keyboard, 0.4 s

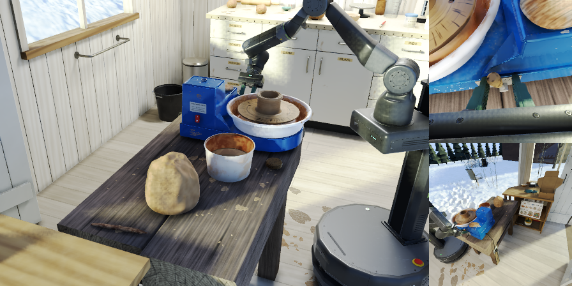R 147 714 1763, -29 71 -64, -91 1 42, 35. Base. Camera 801, 1 47 88, 100 -1 0

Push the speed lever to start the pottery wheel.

> a8 w3 x2
